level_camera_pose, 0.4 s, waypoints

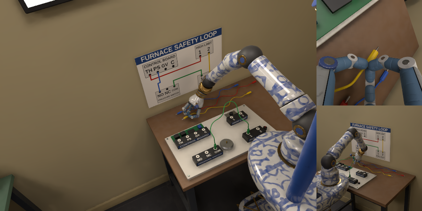R 5 907 959, -58 79 -18, -63 -30 72, 3, tips 0 -11 132, 6 3 130, -8 6 132. Base. Camera 947, -12 63 77, 98 19 0
R501727490442579482437470572003t500500500i500500500m500500500 B500500500

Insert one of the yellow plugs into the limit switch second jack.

R511712488457590490429473565000t500506496i495497496m508494494
